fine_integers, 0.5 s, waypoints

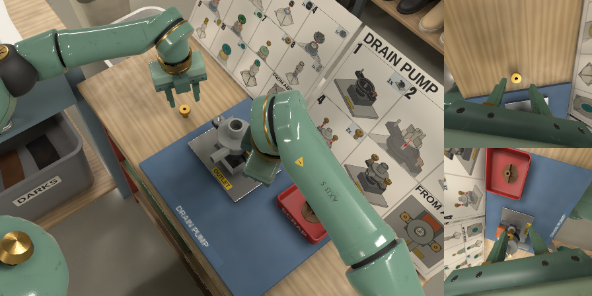R 574 -40 180, 17 13 -98, -95 -22 -20, 43. L 649 225 72, 5 -4 -100, 81 -59 7, 46. Base. Camera 255 -184 831, 40 30 -87, 62 -78 2
57433,-3956,18040,-23053,18098,-805,4280,64931,22546,7246,27451,13992,439,4645,0,0,0

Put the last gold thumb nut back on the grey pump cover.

54845,-7102,18756,-27446,7316,-3240,4581,64826,22574,6168,26767,16211,-90,4645,0,-2,-1
